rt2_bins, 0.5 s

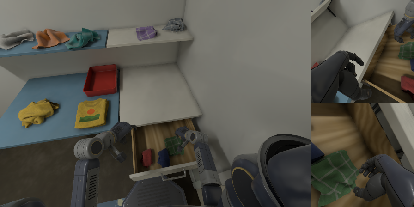R 379 -245 639, -3 -16 -99, 91 40 -9, 37, tips 15 21 124, 21 73 126, 4 73 126, -13 74 122, -28 76 109. L 370 69 843, 14 -11 -98, -76 63 -18, 42, tips 12 -8 125, 21 -88 125, 6 -44 68, -10 -41 61, -21 -40 55. Base. Head -10 52. Camera 105 -22 1426, 61 -10 -79, -17 -98 -1

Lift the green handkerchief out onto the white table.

0 134 134 128 128 127 188 156 128 128 128 128 128 128 128 128 128 128 128 128 128 128 128 128 128 128 128 128 128 143 128 128 128 128 128 128 128 128 128 128 128 128 128 128 128 128 128 128 128 128
